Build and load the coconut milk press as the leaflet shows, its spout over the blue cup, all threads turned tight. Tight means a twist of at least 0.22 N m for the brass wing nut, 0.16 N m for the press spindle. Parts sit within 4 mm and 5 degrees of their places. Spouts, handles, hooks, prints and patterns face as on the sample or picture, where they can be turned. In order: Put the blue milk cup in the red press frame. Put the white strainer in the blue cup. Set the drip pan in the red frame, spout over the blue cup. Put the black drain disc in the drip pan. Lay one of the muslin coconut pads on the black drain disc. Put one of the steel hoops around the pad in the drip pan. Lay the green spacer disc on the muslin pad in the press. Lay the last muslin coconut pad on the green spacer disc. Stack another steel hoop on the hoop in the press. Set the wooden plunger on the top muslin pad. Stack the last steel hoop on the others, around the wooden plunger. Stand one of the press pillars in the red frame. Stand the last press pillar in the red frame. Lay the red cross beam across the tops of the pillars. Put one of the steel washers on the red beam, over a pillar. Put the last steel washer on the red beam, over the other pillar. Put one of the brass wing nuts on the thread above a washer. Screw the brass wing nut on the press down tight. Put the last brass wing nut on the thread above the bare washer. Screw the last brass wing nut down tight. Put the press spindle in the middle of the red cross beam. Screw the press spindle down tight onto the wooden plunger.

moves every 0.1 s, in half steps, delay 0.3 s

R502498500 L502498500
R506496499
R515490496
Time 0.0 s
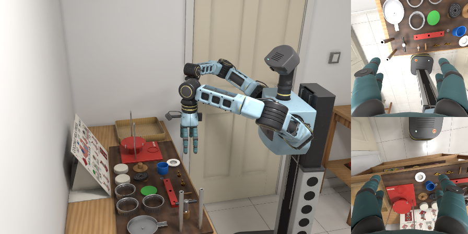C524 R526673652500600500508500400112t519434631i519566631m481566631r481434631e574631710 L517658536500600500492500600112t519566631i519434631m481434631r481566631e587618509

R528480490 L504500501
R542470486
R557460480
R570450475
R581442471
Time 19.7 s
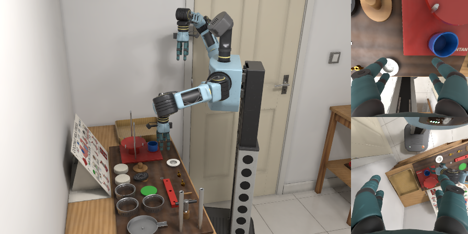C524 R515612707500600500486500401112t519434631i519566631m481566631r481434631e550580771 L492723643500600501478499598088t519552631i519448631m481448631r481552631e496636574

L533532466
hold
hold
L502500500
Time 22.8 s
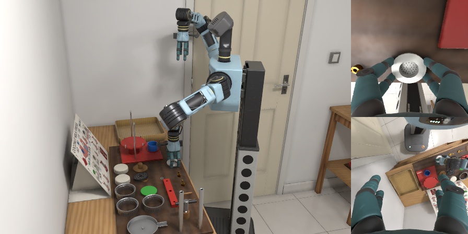C524 R515612707500600500486500401112t519434631i519566631m481566631r481434631e550580771 L503739632500600500477500597055t519534631i519463631m481463631r481535631e502644567

Lt500488498i500519497m500519497r500483497
Li500518497m500518497r500482496
L500496500
L497480504
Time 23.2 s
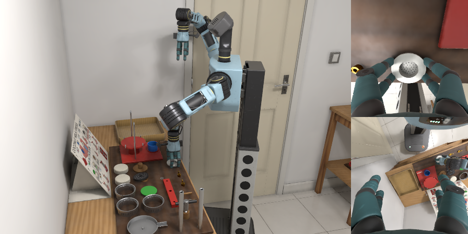C524 R515612707500600500486500401112t519434631i519566631m481566631r481434631e550580771 L503739632500600500477500597053t519533631i519464631m481464631r481533631e502644567

L495462509
L483442522e487470508
L469432538
L447430561
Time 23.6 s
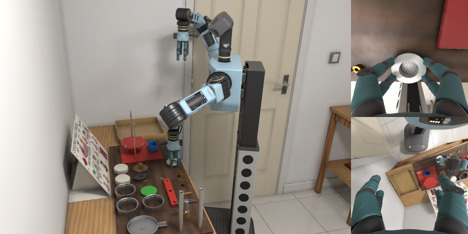C524 R515612707500600500486500401112t519434631i519566631m481566631r481434631e550580771 L502736633500600500478500597052t519533631i519464631m481465631r481533631e502642567

L430438581500502500500
L420454594
L416468597
L420488594
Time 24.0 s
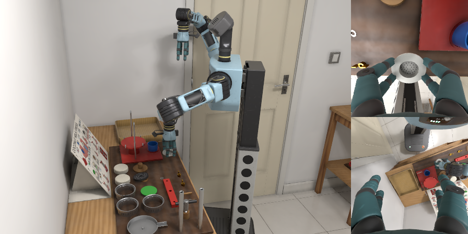C524 R515612707500600500486500401112t519434631i519566631m481566631r481434631e550580771 L492723645500600500478500598052t519533631i519464631m481465631r481533631e497637573

L427500587
L442508569
L457508549
L476506525
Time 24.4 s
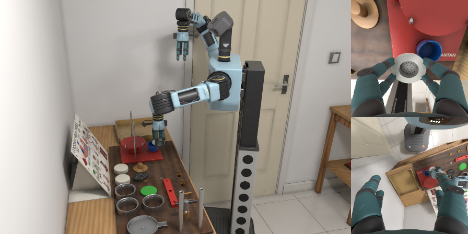C524 R515612707500600500486500401112t519434631i519566631m481566631r481434631e550580771 L479721660501600500478501598052t519533631i519464631m481465631r481533631e490638590

hold
hold
L502500498
hold
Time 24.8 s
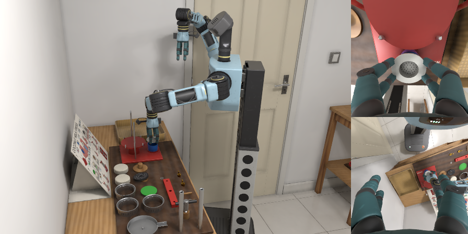C524 R515612707500600500486500401112t519434631i519566631m481566631r481434631e550580771 L473722666501600500478500598052t519533631i519464631m481465631r481533631e488639597

hold
hold
hold
hold
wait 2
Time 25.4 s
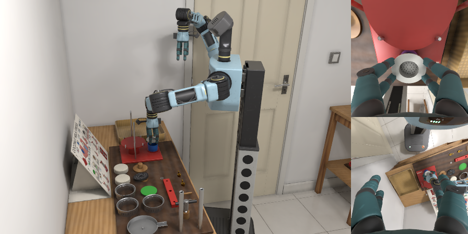C524 R515612707500600500486500401112t519434631i519566631m481566631r481434631e550580771 L473722666500600500478500598052t519533631i519464631m481465631r481533631e488639597

hold
L502498498
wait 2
L502502498
L502504498
L502508498
L502508500
L502510500
L502510500
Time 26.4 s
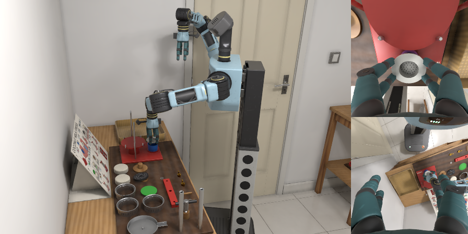C524 R515612707500600500486500401112t519434631i519566631m481566631r481434631e550580771 L473723666500600500478500598052t519533631i519464631m481465631r481533631e488640596

L502510498
L502510498
L502512498
L502512498
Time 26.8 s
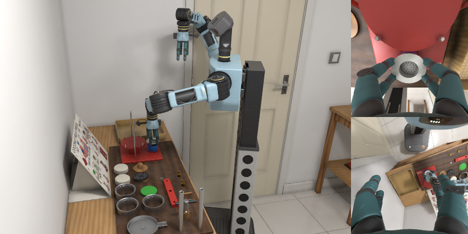C524 R515612707500600500486500401112t519434631i519566631m481566631r481434631e550580771 L473725666500600500478500598052t519533631i519464631m481465631r481533631e488641597

L502512498
L502510500
L502508500
hold
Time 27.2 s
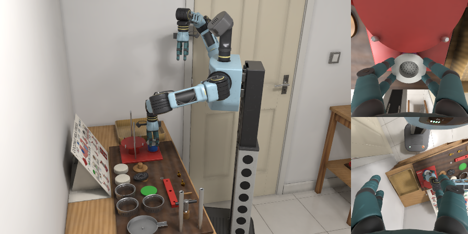C524 R515612707500600500486500401112t519434631i519566631m481566631r481434631e550580771 L473727666500600500478500598052t519533631i519464631m481465631r481533631e489642597

hold
Li501517497m501517497r501484497
Lt499501501i501506500m501506500r501495500
Lt499523501i500480501m500480501r500522501
Lt499544495i500456493m500456493r500547493
Lt500554484i500446484m500446484r500555485
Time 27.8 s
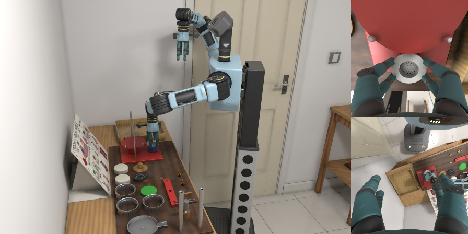C524 R515612707500600500486500401112t519434631i519566631m481566631r481434631e550580771 L473728666500600500478500598052t519533631i519464631m481464631r481533631e489642598

Lt500540482i500456481m500456481r500543483
Lt500522485i500475484m500475484r500524484
Lt500509492m500488491r500512490
hold
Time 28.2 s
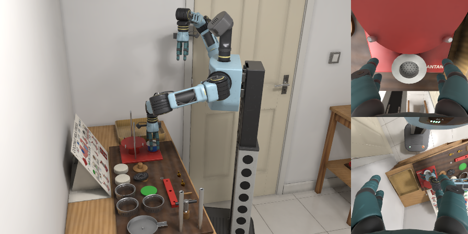C524 R515612707500600500486500401112t519434631i519566631m481566631r481434631e550580771 L473728666500600500478500598112t518585620i519417622m481417622r481582623e489642598

L500496498t500494504i500506504m500506504r500495503
L501478492i500512508m500513508r500488508
L502454484500498500500t500494504i500507505e496468483
L502420472500496500500t500494503i500505503m500504502r500495503e499452464
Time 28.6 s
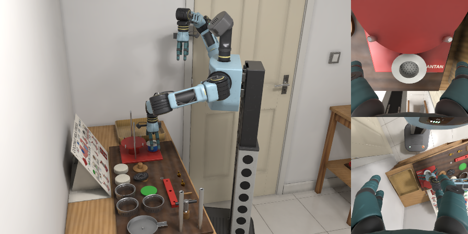C524 R515612707500600500486500401112t519434631i519566631m481566631r481434631e550580771 L473728666500600500478500598112t518591616i519408615m481406614r481593614e489642598

L503394462500494500500t500495503i500504502m500504502r500496502
L503378450500492500500t500498502m500503502
L503380438498492500500t500498501m500502501
L502406424498490498500t500496502i500503502m500504502r500497502
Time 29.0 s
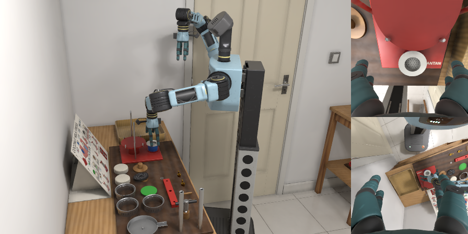C524 R515612707500600500486500401112t519434631i519566631m481566631r481434631e550580771 L473713661500600501476499597112t518582621i519418621m481418621r481582621e489635591

L503440407498486498500t500498500i500501500m500501500r500499500
L502480385498482498500m500499500
L502508367498480500500m500499499r500501499
L504526355498480500500t500501500
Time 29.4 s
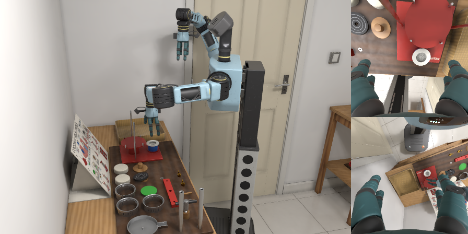C524 R515612707500600500486500401112t519434631i519566631m481566631r481434631e550580771 L473698650500600501470499595112t518579623i519420622m481421623r481580623e494627577

L504534351498478498500e587506407
L505536349498478498500
L502536351498478500500
L504538351498478500500
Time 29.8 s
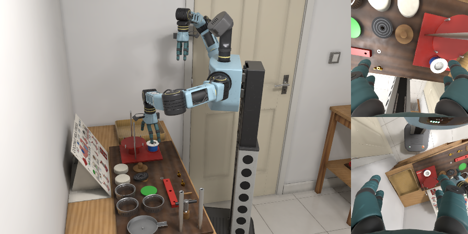C524 R515612706500600500486500401112t519434631i519566631m481566631r481434631e550580771 L473701625500600501458499591112t518581622i519420622m481420622r481580622e507628559

L502536351498478500500
L504536351498478500500
L502536351498478500500
L502536353498478500500
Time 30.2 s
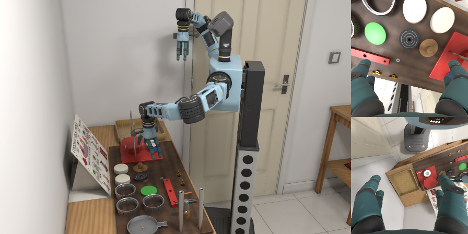C524 R515612706500600500486500401112t519434631i519566631m481566631r481434631e550580771 L472708598500600501446499584112t518581622i519420622m481420622r481580622e525629547

L502534353498478500500
L504534353496478501500
L504534353496478501500
L504536351498478502500
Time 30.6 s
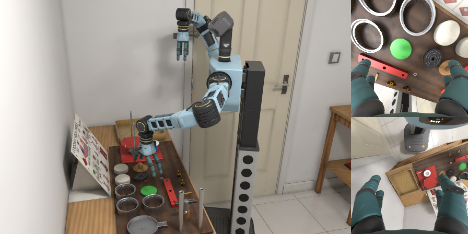C524 R515612706500600500486500401112t519434631i519566631m481566631r481434631e550580771 L472715571501600501435499576112t518581622i519420622m481420622r481580622e537630542

L502534353498478502500
L500534353498478502500
L500534355498478500500
L501532363498478500500
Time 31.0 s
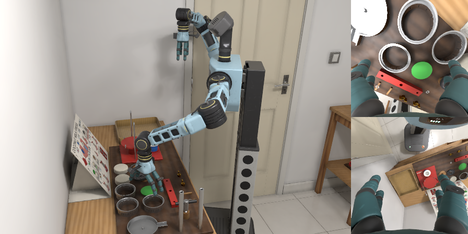C524 R515612706500600500486500401112t519434631i519566631m481566631r481434631e550580771 L472721544500600501425500566112t518581622i519420622m481420622r481580622e540630542

L501528375498480502500e441516518
L501522401496486501500e445520521
L498512425496490501500
L500506460496494501500
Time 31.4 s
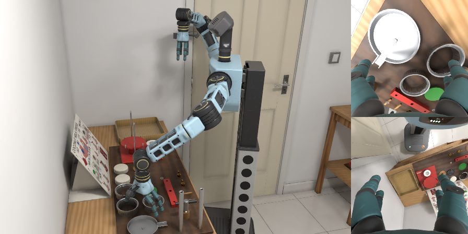C524 R515612706500600500486500401112t519434631i519566631m481566631r481434631e550580771 L473728519501600502417500556112t518581622i519420622m481420622r481580622e532633544

L498502484
hold
hold
hold
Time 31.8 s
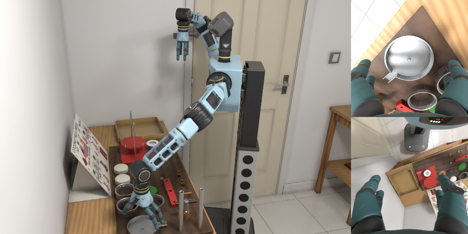C524 R515612706500600500486500401112t519434631i519566631m481566631r481434631e550580771 L472730509500600500414500552112t518581622i519420622m481420622r481580622e527636546

hold
hold
L503496505
L503496506
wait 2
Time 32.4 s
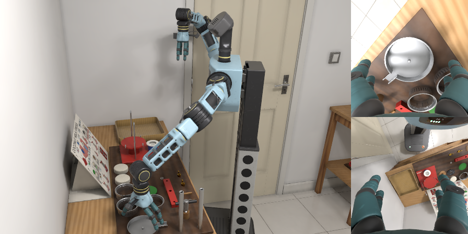C524 R515612706500600500486500401112t519434631i519566631m481566631r481434631e550580771 L472730509500600500414500552112t518581622i519420622m481420622r481580622e526636547

hold
L502498502
R504506503e498506500 L502506502e496508501
R504516503e498516500 L502514502e496518501
R504520503e498520500 L502518502e498522502
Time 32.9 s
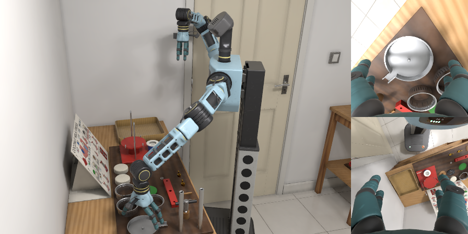C524 R515612706500600500486500401112t519434631i519566631m481566631r481434631e550580771 L472730509500600500414500552112t518581622i519420622m481420622r481580622e527635546

R502514502e498514498
hold
hold
hold
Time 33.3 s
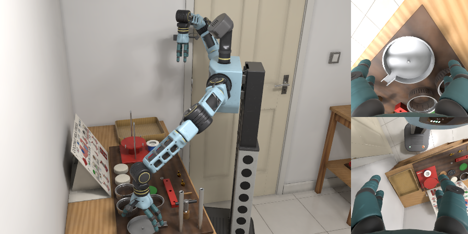C524 R515615706500600500486500401112t519434631i519566631m481566631r481434631e550583771 L472733509500600500414500552112t518581622i519420622m481420622r481580622e527638546

L504508499500504500500t500494504i500504504m500504504r500496504
R504500503 L505520497500510500500
L503528496i500504503m500504503r500496503
L504528499500506500500t500495503i500506504m500506504r500493504
L502524500t500496503i500507504m500507504r500492504
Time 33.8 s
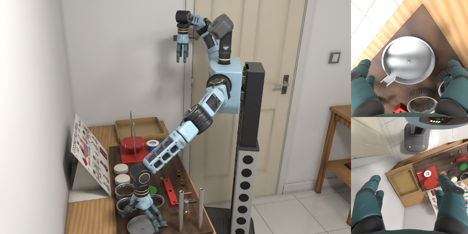C524 R515615706500600500486500401112t519434631i519566631m481566631r481434631e550583771 L472734509500600500415500553112t518578624i519421623m481421623r481579623e526640547

L502516502t500496503r500494504
Lt500496503i500506503m500505503r500495503
Lt500494503i500505503m500505503r500496503
Lt500493502i500505502m500505502r500494502
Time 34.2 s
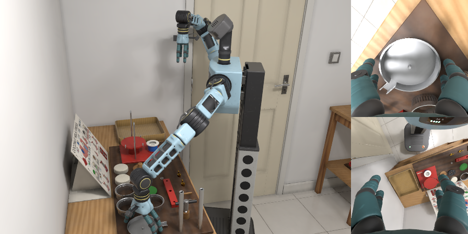C524 R515615706500600500486500401112t519434631i519566631m481566631r481434631e550583771 L472739508500600500417500556112t518572628i519427627m481427627r481572627e523643549

Lt500496501i500499500m500505502r500494502
Lt500497501i500505502m500505502r500494502
Lt500491504i500516505m500516505r500485505
Lt500483505i500528507m500527507r500475506
Lt500481505i500531506m500531506r500471506
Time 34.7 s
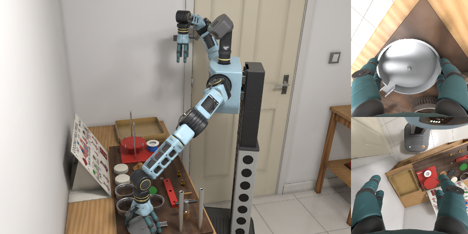C524 R515615706500600500486500401112t519434631i519566631m481566631r481434631e550583771 L472739508500600500417500556112t519566631i519432630m481432630r481566631e523643549

hold
Li500529506m500529506
Li500528506
L502496502
L501478504
L501452510
L498422528
L495402552
L488400585
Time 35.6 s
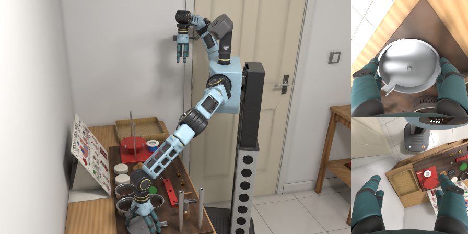C524 R515615706500600500486500401112t519434631i519566631m481566631r481434631e550583771 L472738509500600500417500556112t519565631i519434630m481434630r481565631e525641548

L482410613
L478422630
L477430636
L477432640
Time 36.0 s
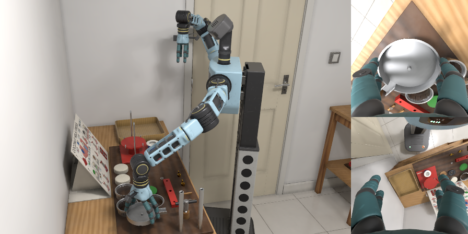C524 R515615706500600500486500401112t519434631i519566631m481566631r481434631e550583771 L470722519500600499417500556112t519565631i519434630m481434630r481565631e537633542

L476432642502498500500
L478432642
L478432642
L478434642502500498500
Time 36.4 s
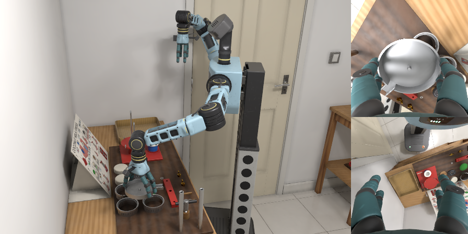C524 R515615706500600500486500401112t519434631i519566631m481566631r481434631e550583771 L466710543500600499417500556112t519565631i519434630m481434630r481565631e539632542

Re500500500 L478434642e439482520
L478434642
L479432640
L480434643
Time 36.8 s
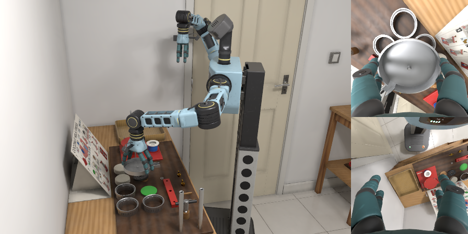C524 R515615706500600500486500401112t519434631i519566631m481566631r481434631e550583771 L462698568499600499416500555112t519565631i519434630m481434630r481565631e532630544

L478434642
L478434642
L478434642e411464573
L478438644502498500500e416464579
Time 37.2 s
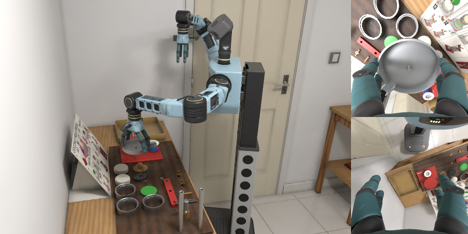C524 R515615706500600500486500401112t519434631i519566631m481566631r481434631e550583771 L458687593500600499416500555112t519565631i519434630m481434630r481565631e518626551

L478440644e419462592
L478444646e426466599
L478448644e430472610
L478456642e440476615
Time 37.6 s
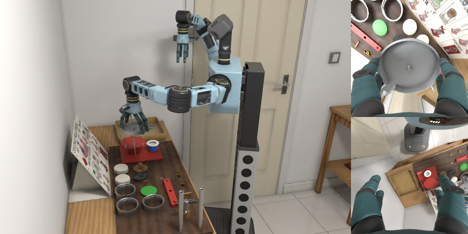C524 R515615706500600500486500401112t519434631i519566631m481566631r481434631e550583771 L453676618500600499416500554112t519565631i519434630m481434630r481565631e503619564

L480468632e452482613
L485496609502500500500e465494596
L489528581
L495572552
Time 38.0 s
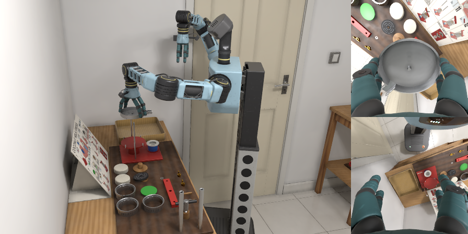C524 R515615707500600500486500401112t519434631i519566631m481566631r481434631e550583771 L448667647500600499416501554112t519565631i519434630m481434630r481565631e492615585

L496608530t499482505i501529506m501528506r501473506
L498634514
L501644508
L501644504
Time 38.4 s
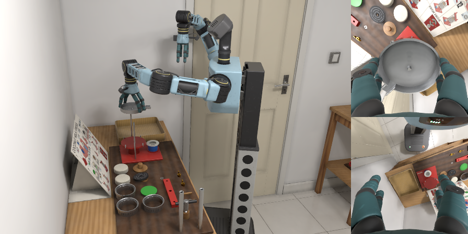C524 R515615707500600500486500401112t519434631i519566631m481566631r481434631e550583771 L447677659500600499416501554112t519565631i519434630m481434630r481565631e488619595

L504636503
L504610501
L505580497
L503544496i501529506m501528506r501473506
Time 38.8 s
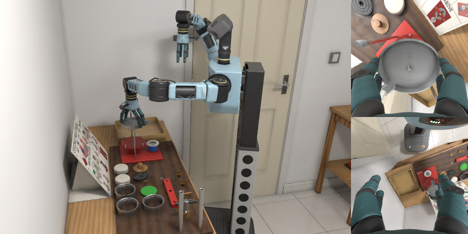C524 R515615707500600500486500401112t519434631i519566631m481566631r481434631e550583771 L446700661500600500416501554112t519566631i519434630m481434631r481565631e487630598

Li501529506m501528506r501473506
Li501529506m501528506r501473506
Li501529506m501528506r501473506
Li501529506m501528506r501473506
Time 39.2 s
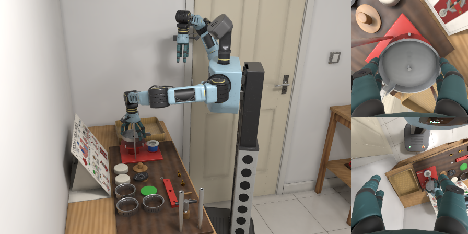C524 R515615707500600500486500401112t519434631i519566631m481566631r481434631e550583771 L446714661500600500416500554112t519566631i519434630m481434631r481565631e487636600

Li501529506m501528506r501473505
Li501529506m501528506r501473505
Li501529506m501529506r501473505
Li501529506m501529506r501473505
Li501529506m501529506r501473506
Lt498482505i501529506m501529506r501474506
Li501529506m501529506r501474506
Li501529506m501529506r501473506
Li501529506m501529506r501473506
Li501529506m501529506r501473505
L504498499i501529506m501529506r501473505
L505498497i501529506m501529506r501473505
Li501529506m501529506r501474505
Li501529506m501529506r501474505
L502496498i501529506m501529506r501474506
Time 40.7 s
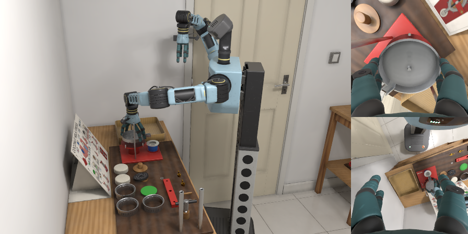C524 R515615707500600500486500401112t519434631i519566631m481566631r481434631e550583771 L446714661500600500416500554112t518566631i519434630m481434630r481565631e487636599

Li501529506m501529506r501474506
Li501529506m501529506r501474506
L502498500i501529506m501529506r501474506
L502500500i501529506m501529506r501474505
L500502500i501529506m501529506r501474505
L500504500i501529506m501529506r501474505
